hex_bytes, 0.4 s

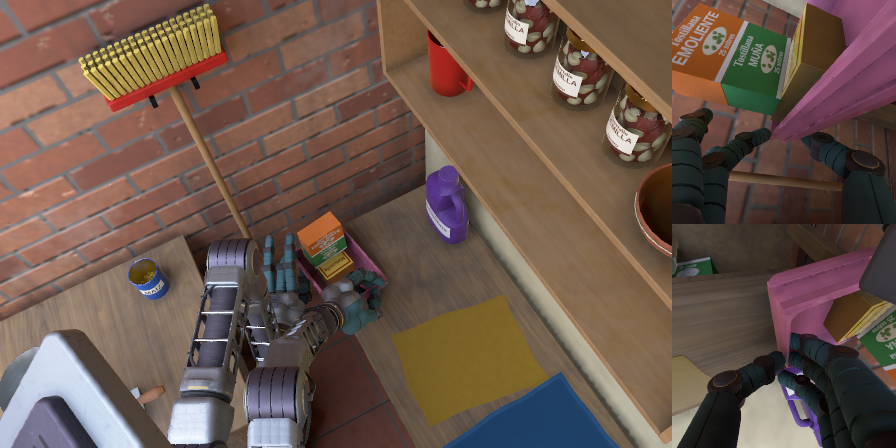R -119 1740 795, 40 69 61, -52 -38 77, 0, tips 0 -12 231, 37 7 233, 0 17 236, -37 1 230. L -351 1768 909, 15 14 98, 28 94 -18, 49, tips 0 43 232, 37 -129 230, 0 -35 234, -37 -125 232. Camera 1798, -11 85 51, 99 13 0

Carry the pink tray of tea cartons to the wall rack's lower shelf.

7F780E7F4800800800FFF8007F08088008008008008008008008008008067E17FE80C8097F5D678007427C88007F48018009207938007B17D9
